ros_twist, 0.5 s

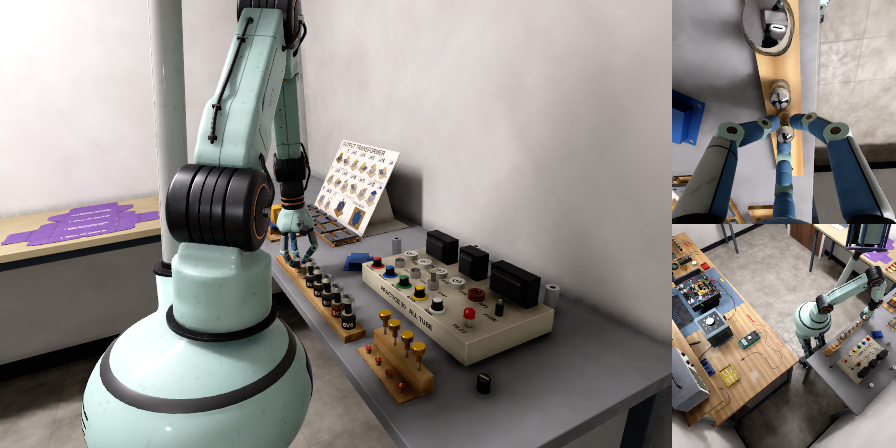R 202 359 52, 1 0 -100, -81 58 -1, 16, tips 0 -14 147, 14 8 147, -15 8 147. Base. Camera -104 -574 493, 39 86 -33, 90 -43 -5

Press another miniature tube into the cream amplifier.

twist: {linear: {x: 0.001, y: -0.002, z: 0.029}, angular: {x: 0.00, y: 0.00, z: 0.00}}
gripper: {position: 0.000}
thumb: {thumb_x: 0.000, thumb_y: 0.006, thumb_z: -0.004}
index: {index_x: -0.007, index_y: -0.004, index_z: -0.005}
middle: {middle_x: 0.007, middle_y: -0.005, middle_z: -0.004}
cmd_vel: {linear: {x: 0.000, y: 0.000}, angular: {z: 0.000}}
